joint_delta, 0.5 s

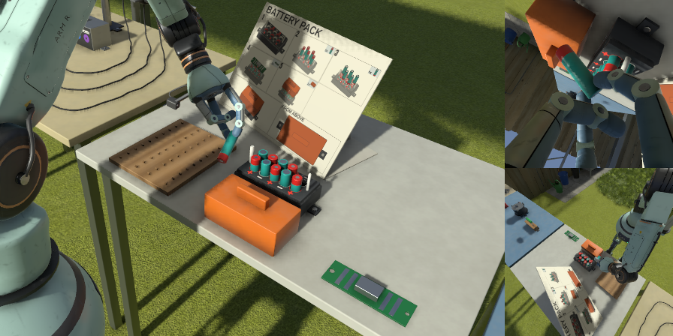R joints -17 35 99 -44 72 50, 441 -26 126, -15 -70 -70, 99 -14 -7, 24, tips 0 28 102, 14 6 145, -16 2 145. Torso joints 271. Base. Camera -210 -535 662, 66 45 -60, 60 -80 6

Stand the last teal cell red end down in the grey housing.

R565541412483571905485t500500500i483496491m517498493 B500500500
